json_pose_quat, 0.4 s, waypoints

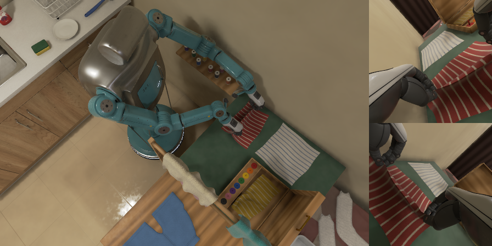R 600 18 864, 2 0 -100, 99 -14 2, 0, tips 16 42 123, 21 55 125, 4 56 125. L 654 196 864, 1 1 -100, -98 17 -1, 0, tips 15 -44 123, 21 -57 125, 5 -56 124. Base. Camera 609 -483 2226, -19 30 -94, 91 41 -6
{"right": {"position": [0.600, 0.018, 0.864], "rotation": [0.006, 0.755, 0.656, 0.007], "gripper": 0.000, "thumb": [0.016, 0.042, 0.123], "index": [0.021, 0.055, 0.125], "middle": [0.004, 0.056, 0.125]}, "left": {"position": [0.654, 0.196, 0.864], "rotation": [0.006, -0.643, 0.766, -0.002], "gripper": 0.000, "thumb": [0.015, -0.044, 0.123], "index": [0.021, -0.057, 0.125], "middle": [0.005, -0.056, 0.124]}, "base": [0.000, 0.000, 0.000]}

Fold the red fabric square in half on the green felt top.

{"right": {"position": [0.607, 0.005, 0.874], "rotation": [0.005, 0.755, 0.656, 0.004], "gripper": 0.001, "thumb": [0.017, 0.053, 0.119], "index": [0.021, 0.048, 0.121], "middle": [0.004, 0.052, 0.123]}, "left": {"position": [0.660, 0.182, 0.879], "thumb": [0.016, -0.054, 0.118], "index": [0.020, -0.049, 0.122], "middle": [0.005, -0.054, 0.123]}}
